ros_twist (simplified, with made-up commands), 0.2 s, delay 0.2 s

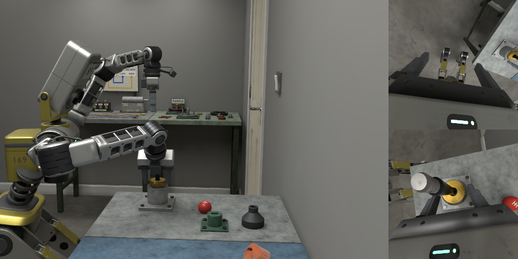R 407 -254 890, 6 54 -84, 99 -12 -1, 67. L 402 89 1088, 0 0 -100, 0 -100 0, 110. Base. Camera 360 -1569 1294, 12 98 -18, 99 -12 1

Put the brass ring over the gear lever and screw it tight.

right_twist: {linear: {x: 0.006, y: 0.001, z: -0.002}, angular: {x: 0.01, y: 0.00, z: 1.65}}
right_gripper: {position: 0.067}
left_twist: {linear: {x: 0.000, y: 0.000, z: 0.000}, angular: {x: 0.00, y: 0.00, z: 0.00}}
left_gripper: {position: 0.110}
cmd_vel: {linear: {x: 0.000, y: 0.000}, angular: {z: 0.00}}
